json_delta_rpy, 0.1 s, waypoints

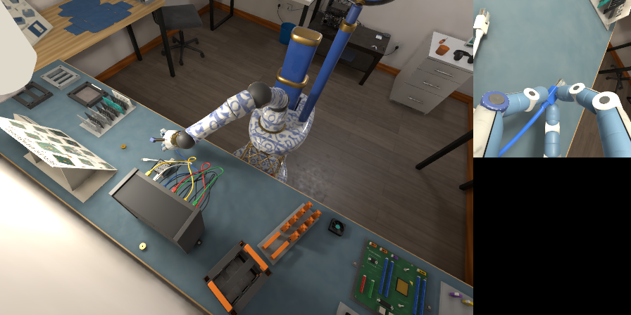R 487 -406 78, -19 -69 -70, -95 -4 30, 13, tips 0 -14 144, 13 7 145, -13 8 144. Base. Camera 919 126 953, -49 -18 -85, -44 89 7

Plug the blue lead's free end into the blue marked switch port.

{"arm": {"position": {"x": 12.8, "y": 25.1, "z": 70.1}, "rotation": {"roll": 9.3, "pitch": -3.3, "yaw": 16.2}, "grip": 0.00, "thumb": {"thumb_x": 0.0, "thumb_y": 7.0, "thumb_z": -2.9}, "index": {"index_x": -10.0, "index_y": -5.5, "index_z": -5.5}, "middle": {"middle_x": 9.5, "middle_y": -6.5, "middle_z": -5.5}}, "base": {"forward": -0.2, "left": -0.2, "turn_left": 0.0}}
